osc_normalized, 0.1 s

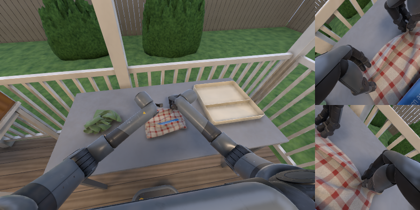R 629 -188 832, 1 1 -100, 95 30 1, 0, tips 15 37 124, 24 49 124, 6 52 127, -13 48 121. L 589 -22 847, -16 1 -99, -98 12 16, 40, tips 16 -19 123, 26 -74 125, 6 -75 125, -15 -75 121. Base. Head -8 50. Camera 126 -11 1477, 64 -9 -77, -14 -99 0

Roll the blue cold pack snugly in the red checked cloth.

[0.000, 0.000, 0.000, 0.000, 0.000, 0.000, 1.00, 0.000, 0.000, 0.000, 0.000, 0.000, 0.000, 0.000, 0.000, 0.000, 0.000, 0.000, 0.000, 0.005, 0.000, -0.045, 0.000, 0.000, 0.000, 0.17, 0.000, 0.000, 0.000, 0.000, 0.000, 0.000, 0.000, 0.000, 0.000, 0.000, 0.000, 0.000, 0.000, 0.000, 0.000, 0.000, 0.000]
